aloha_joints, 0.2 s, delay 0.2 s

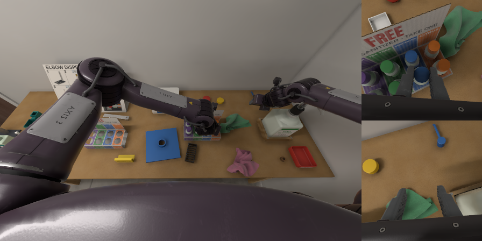R joints 88 69 -111 93 -40 -20 -60, 590 -420 162, 53 -11 -84, -21 -98 0, 50. L joints 88 -4 -116 90 -47 -33 -31, 468 -151 134, 49 -28 -83, -49 -87 0, 24. Torso joints 825. Base. Head 0 57. Camera 126 -4 722, 54 0 -84, 0 -100 0
[1.530, -0.062, -2.023, 1.575, -0.823, -0.577, -0.546, 0.22, 1.540, 1.209, -1.929, 1.620, -0.691, -0.348, -1.049, 0.46, 0.825, 0.000, 0.000, 0.000, 0.001, 1.001]

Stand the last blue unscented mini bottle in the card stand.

[1.482, -0.080, -2.072, 1.524, -0.756, -0.591, -0.586, 0.17, 1.540, 1.209, -1.929, 1.619, -0.691, -0.348, -1.049, 0.46, 0.825, 0.000, 0.000, 0.000, 0.000, 1.001]
